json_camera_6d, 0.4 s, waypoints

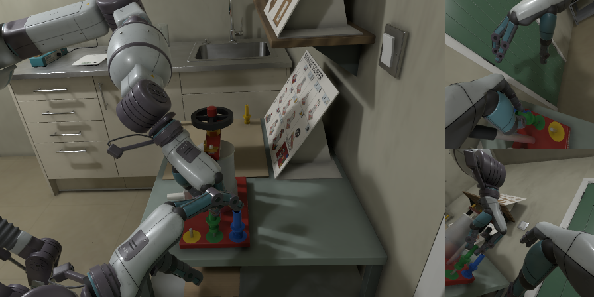R -20 152 546, 71 25 65, 39 -92 -7, 119, tips 21 -14 152, 30 130 154, 6 130 154. L -24 124 697, 27 75 61, -73 -25 63, 2, tips 21 -40 153, 25 -69 155, 9 -56 78. Base. Camera 1419, -6 -86 -51
{"right": {"position": [-0.020, 0.152, 0.546], "rotation": [-0.580, -0.310, 0.753, 0.392, -0.917, -0.075], "gripper": 0.119, "thumb": [0.021, -0.014, 0.152], "index": [0.030, 0.130, 0.154], "middle": [0.006, 0.130, 0.154]}, "left": {"position": [-0.024, 0.124, 0.697], "rotation": [-0.621, 0.619, -0.481, -0.734, -0.245, 0.633], "gripper": 0.002, "thumb": [0.021, -0.040, 0.153], "index": [0.025, -0.069, 0.155], "middle": [0.009, -0.056, 0.078]}, "base": [0.000, 0.000, 0.000]}

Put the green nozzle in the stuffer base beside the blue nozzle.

{"right": {"position": [-0.020, 0.152, 0.546], "rotation": [-0.580, -0.310, 0.753, 0.393, -0.917, -0.075], "gripper": 0.119, "thumb": [0.021, -0.014, 0.152], "index": [0.030, 0.130, 0.154], "middle": [0.006, 0.130, 0.155]}, "left": {"position": [-0.022, 0.142, 0.707], "rotation": [-0.621, 0.618, -0.481, -0.734, -0.245, 0.633], "gripper": 0.000, "thumb": [0.025, -0.055, 0.149], "index": [0.027, -0.053, 0.149], "middle": [0.009, -0.056, 0.078]}, "base": [0.000, 0.000, 0.000]}
